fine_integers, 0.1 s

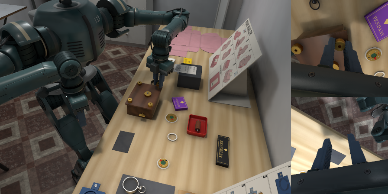R 321 -215 133, 0 0 -100, -94 33 0, 31. L 365 164 95, 0 0 -100, 100 -3 0, 18. Base. Camera 804 -472 646, -48 60 -63, 77 64 2
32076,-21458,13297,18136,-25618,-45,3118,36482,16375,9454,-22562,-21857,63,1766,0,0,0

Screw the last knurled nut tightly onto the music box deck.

32088,-21462,13320,18136,-25617,-44,3118,36482,16374,8854,-22566,-21850,54,0,-8,3,0
